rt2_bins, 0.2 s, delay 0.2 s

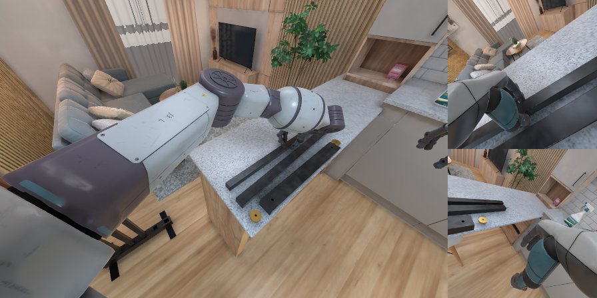R 801 -549 1001, 0 0 -100, 100 0 0, 75, tips 22 10 153, 30 105 155, 6 106 155. L 857 -98 849, -1 0 -100, -53 -85 1, 23, tips 22 -36 153, 30 -79 154, 6 -80 154. Base. Head 20 46. Camera 210 28 1394, 65 24 -72, 34 -94 0

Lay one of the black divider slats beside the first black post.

0 128 128 128 128 128 128 95 128 128 128 128 128 128 128 128 128 128 128 128 128 128 128 205 126 145 134 128 116 132 128 123 130 128 128 128 128 128
